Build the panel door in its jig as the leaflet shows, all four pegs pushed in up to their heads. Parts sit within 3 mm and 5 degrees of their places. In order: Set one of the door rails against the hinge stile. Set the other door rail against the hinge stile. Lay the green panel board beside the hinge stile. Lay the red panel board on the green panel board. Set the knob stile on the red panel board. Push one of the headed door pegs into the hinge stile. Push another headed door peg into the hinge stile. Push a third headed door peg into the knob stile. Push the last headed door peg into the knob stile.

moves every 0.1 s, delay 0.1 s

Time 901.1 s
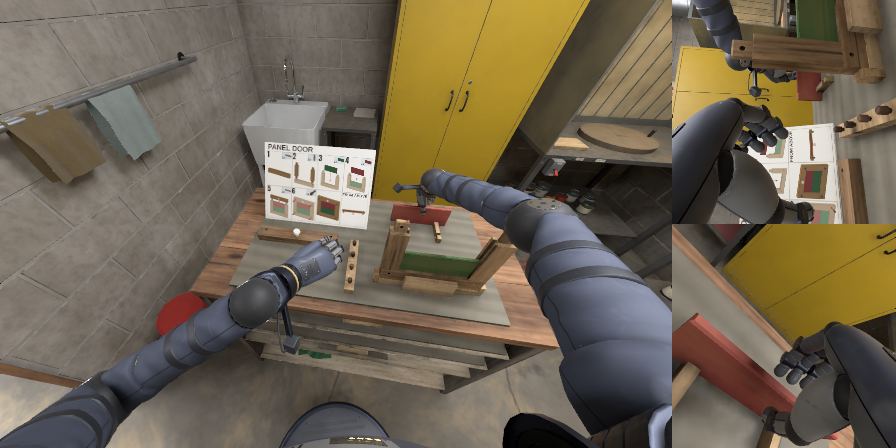C546 R581646411522597497514500599032t515523624i521570626m504570625r487571622l473573609e584570315 L489615330491568572408521468068t515495624i521412625m504411625r488411622l473411609e403618261 E495546

hold
R500500500500501500500
R500500500
hold
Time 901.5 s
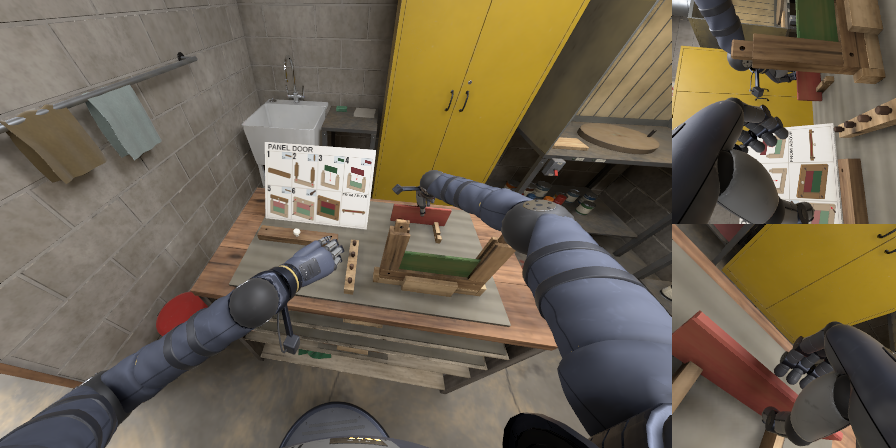C546 R581646411522597497515500599032t515523624i521570626m504570625r487571622l473573609e584570315 L489615330491568573408521468068t515495624i521412625m504411625r488411622l473411609e403618261 E495546

Rt501507500i500493499m500492500
Rt501513500i501492500m500492501
Ri501492500m500492501
Ri500492500m500491500
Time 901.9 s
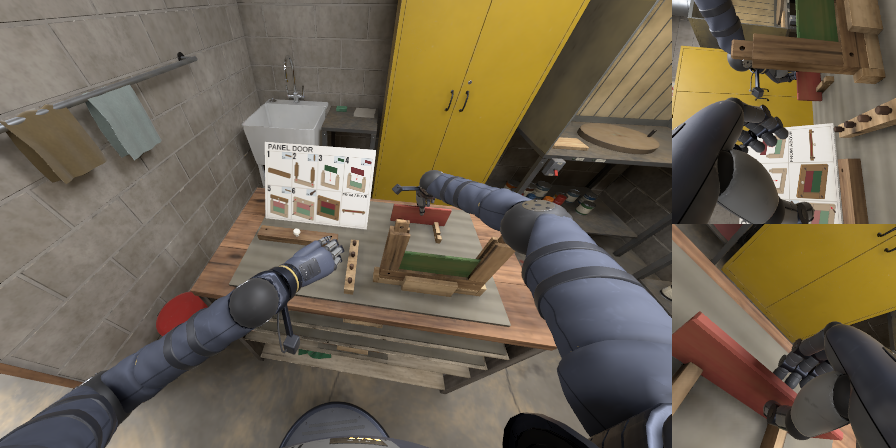C546 R581646411522597497515500599017t516532625i521564626m504563626r487571622l473573609e584570315 L489615330491568572408521468068t515495624i521412625m504411625r488411622l473411609e403618261 E495546

Ri500492500m500492500
Rm500494499
Rt500503499i500495499m501494498
Rt500505499i499494498m501492497
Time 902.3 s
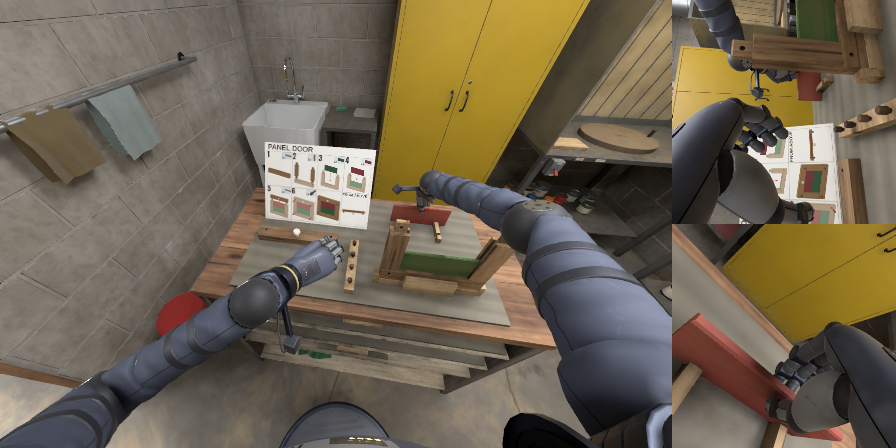C546 R581646411522597497515500599007t516534625i522556626m504556626r487571622l473573609e584570315 L489615330491568572408521468068t515495624i521412625m504411625r488411622l473411609e403618261 E495546

Rt500508498i499493498m501492496
Rt500512497i498493498m501492496
Rt500516496i499493498m500493496
Rt500519494i499494498m500494496
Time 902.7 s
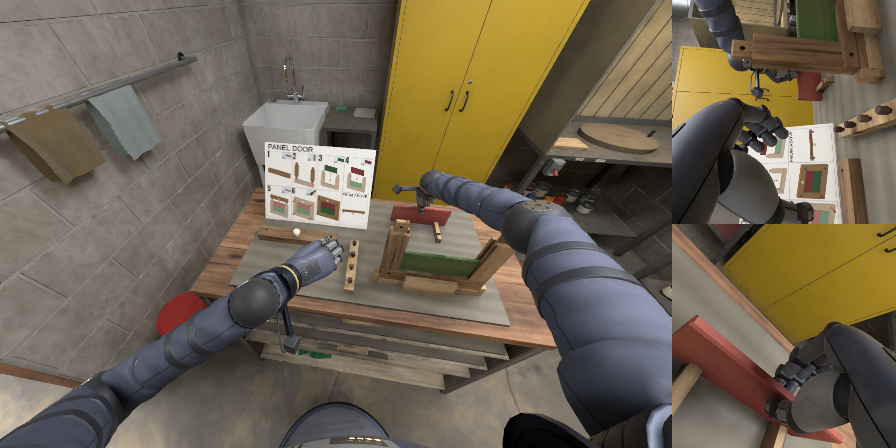C546 R581646411522597497515500599006t515533625i520554626m505554625r487571622l473573609e584570315 L489615330491568572408521468068t515495624i521412625m504411625r488411622l473411609e403618261 E495546

hold
R500498500
R500489500t498503499i502499499m500499500
R500477499t498505498i503500499m499499500e510482500
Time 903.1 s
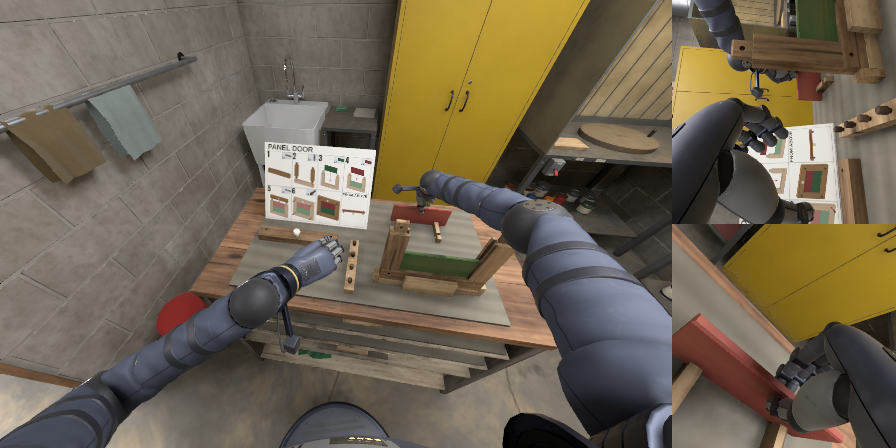C546 R581644411522597497515500599006t515535625i520555626m504555625r487571622l473573609e585569315 L489616330491568572408521468068t515495624i521412625m504411625r488411622l473411609e403618260 E495546

R499468497t498506497i503500499m499498500
R500463493t499509496i501497498m499496499
R498458488500499500500t499511496i499495498m500494498
R498454485t500512497i497492498m501493497
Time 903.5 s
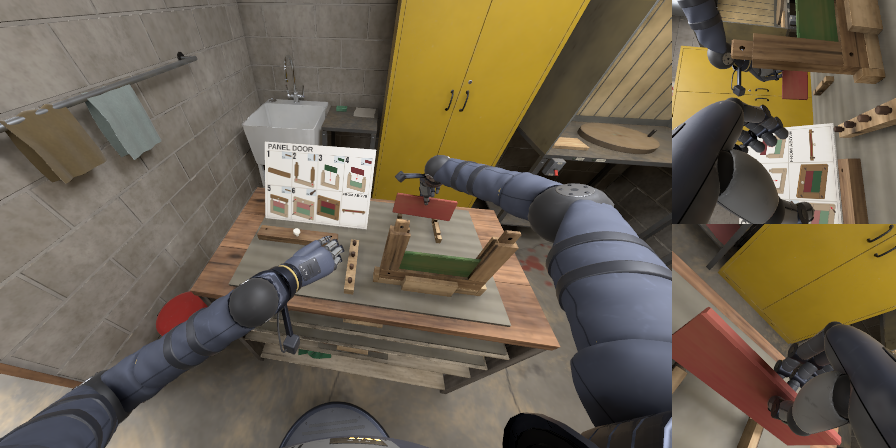C546 R581628408523597497514499599006t513535624i523556625m503556626r487571622l473573609e593558313 L489615330491568572408521468068t515495624i521412625m504411625r488411622l473411609e403618261 E495546

R498452483e522470487
R497452482
R496452481
R496453481499499500500
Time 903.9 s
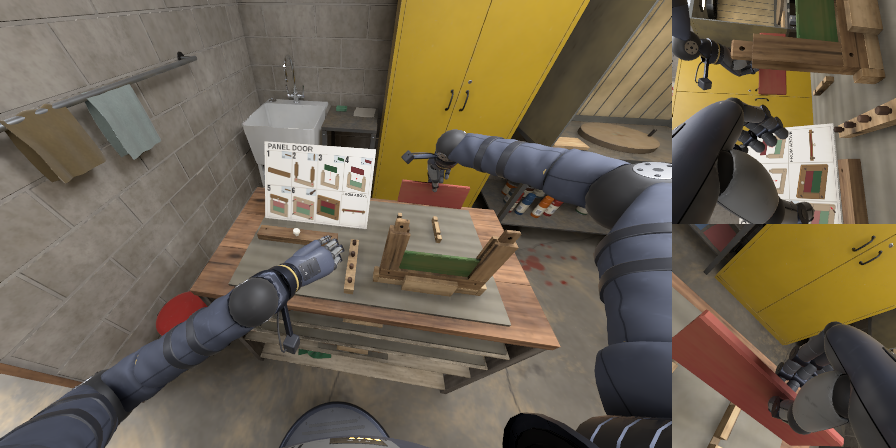C546 R580607401523597498514499599005t513535624i521556626m503555626r487571622l473573609e603546307 L489615330491568572408521468068t515495624i521412625m504411625r488411622l473411609e403618261 E495546

R497454479
R496456475e515478484
R495459471499499501500
R495462467
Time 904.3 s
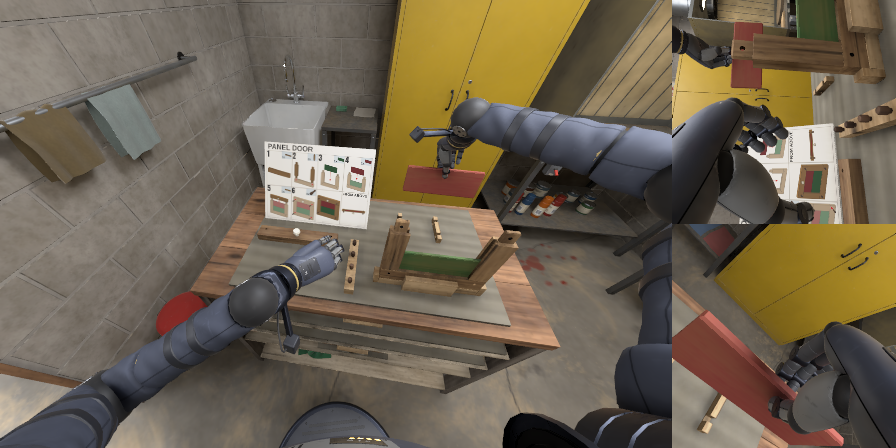C546 R578589390522597498512499599005t513535625i521556626m503555626r487571622l473573609e610538300 L489615330491568572408521468068t515495624i521412625m504411625r488411622l473411609e403618261 E495546

R494467463498498500500
R493472459
R492480455499499500500
R492486453499498500500e517495477
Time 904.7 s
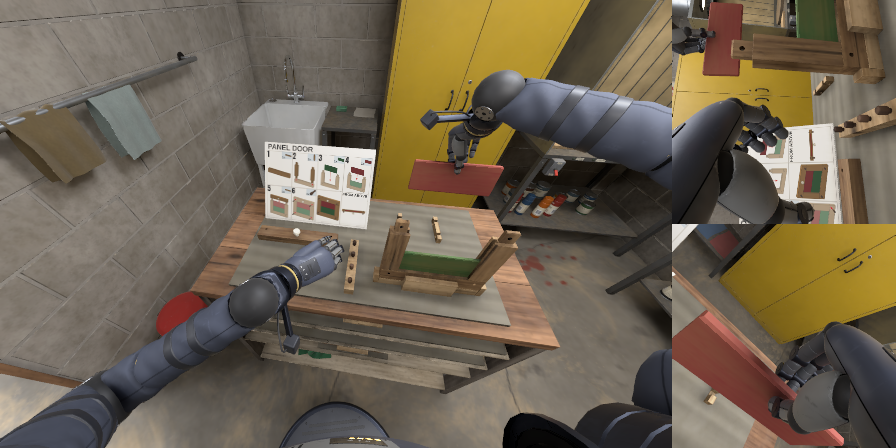C546 R575577372523597498510500599005t513535625i521556626m503555626r487571622l473573609e618535291 L489615330491568572408521468068t515495624i521412625m504411625r488411622l473411609e403618261 E495546

R492489451e516496477
R492491452498498500500e515499478
R493495457
R494498463
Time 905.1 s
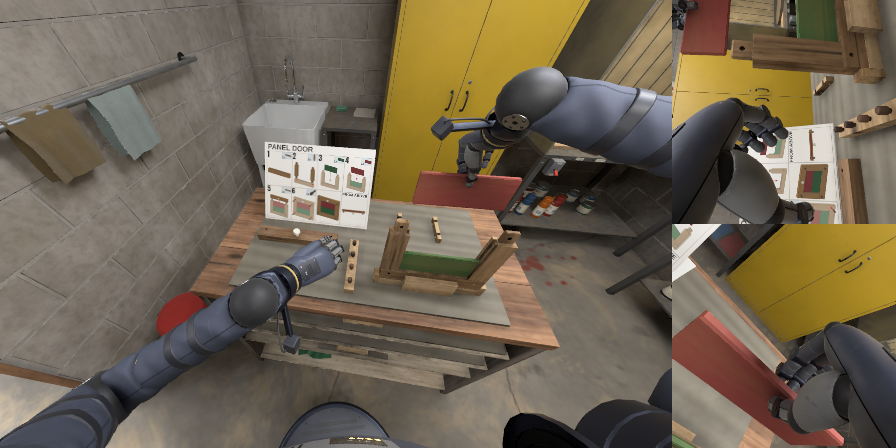C546 R572573352523597498507501600005t513535625i521556626m503555626r487571622l473573609e625534281 L489615330491568572408521468068t515495624i521412625m504411625r488411622l473411609e403618261 E495546

R495502471
R496505479
R498505489
hold
